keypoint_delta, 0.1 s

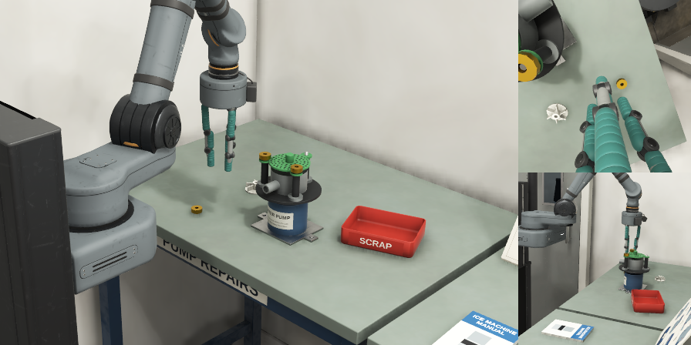R -65 771 1745, -1 100 1, -51 0 -86, 36. Base. Camera 912, 1 42 91, 100 -2 0

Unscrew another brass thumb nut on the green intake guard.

R538460487520500479482499515 B500500500
